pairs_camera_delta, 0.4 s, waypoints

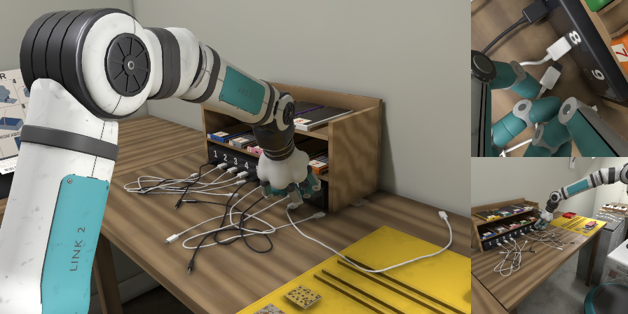R 118 88 977, 23 68 70, 70 38 -60, 21, tips 0 -28 133, -20 7 91, 9 11 131, 14 0 116, 11 -11 115. Base. Camera 459, -7 -94 -34

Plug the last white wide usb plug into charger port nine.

position x=+7 y=+24 z=+22 rotation rx=-0.1 ry=+1.3 rz=+0.6 grip=-3 thumb thumb_x=+0 thumb_y=+0 thumb_z=+0 index index_x=+0 index_y=+0 index_z=+3 middle middle_x=-4 middle_y=-4 middle_z=-5 ring ring_x=-1 ring_y=-5 ring_z=-5 little little_x=+2 little_y=+5 little_z=-5 | base forward=+0 left=+0 turn_left=+0.0
